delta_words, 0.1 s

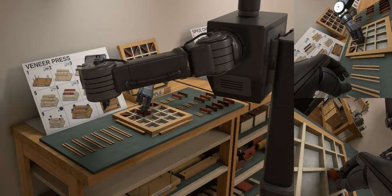R -12 649 1592, -27 95 -12, -1 -13 -99, 2, tips 12 32 105, 18 47 105, 4 47 104, -8 33 56, -18 33 51. L -150 541 1381, 0 100 0, -2 0 -100, 13, tips 13 -27 105, 20 -52 106, 5 -52 105, -8 -34 56, -18 -33 50. Base. Camera 705, 0 35 94, 100 0 0

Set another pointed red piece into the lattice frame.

R right 2 down 5 away 1 tipaway 0 close 2t500508498i500497499m499497498r500500500l500500500 L open 1t500500500i500500500m500500500r500500500l500500500 B500500500
